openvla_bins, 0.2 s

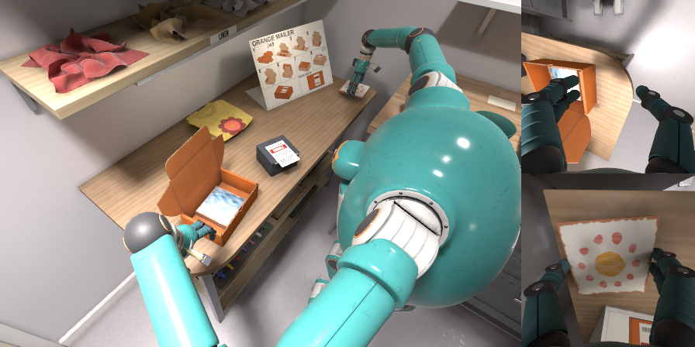R 470 -427 1372, -1 65 76, -56 62 -55, 114, tips 0 -64 147, 12 67 148, -12 67 148. L -154 191 674, 14 39 91, -48 83 -28, 82, tips 0 50 146, 12 -49 147, -12 -50 147. Base. Camera 1582, 2 -65 -76

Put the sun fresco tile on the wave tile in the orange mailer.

125 108 98 128 128 128 201 128 129 128 128 128 128 128 128 128 128 128 128 128 128 128 165 128 128 128 128 128 128 128 128 128 128 128 128
